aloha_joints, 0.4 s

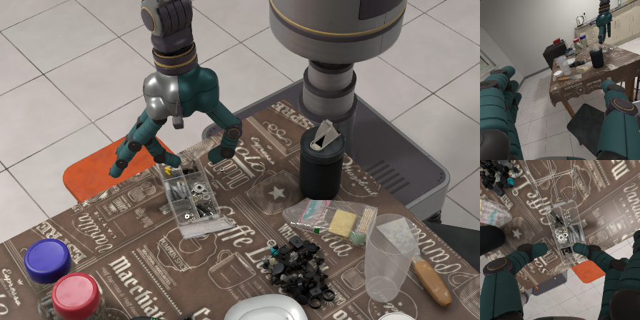R joints 48 35 -26 130 112 18 -53, 254 -603 857, 19 -1 -98, -56 -82 -10, 57, tips 0 -43 217, 37 163 207, 0 42 222, -37 159 211. L joints 38 63 12 88 45 73 -84, 650 120 1040, 4 -99 -12, -91 2 -41, 202, tips 0 120 232, 37 -117 234, 0 -117 234, -37 -117 234. Torso joints 235. Camera 1257 -1178 2090, -56 39 -73, 58 81 -1
[0.667, 1.105, 0.204, 1.538, 0.780, 1.275, -1.472, 1.00, 0.000, 0.120, 0.232, 0.037, -0.117, 0.234, 0.000, -0.117, 0.234, -0.037, -0.117, 0.234, 0.842, 0.616, -0.447, 2.274, 1.953, 0.313, -0.926, 0.28, 0.000, -0.043, 0.217, 0.037, 0.163, 0.207, 0.000, 0.042, 0.222, -0.037, 0.159, 0.211, 0.235]

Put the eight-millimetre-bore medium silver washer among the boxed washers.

[0.667, 1.105, 0.204, 1.538, 0.780, 1.274, -1.471, 1.00, 0.000, 0.120, 0.232, 0.037, -0.117, 0.234, 0.000, -0.117, 0.234, -0.037, -0.117, 0.234, 1.047, 0.571, -0.467, 2.345, 1.831, 0.695, -1.030, 0.30, 0.000, -0.046, 0.220, 0.037, 0.164, 0.206, 0.000, 0.042, 0.223, -0.037, 0.165, 0.206, 0.235]
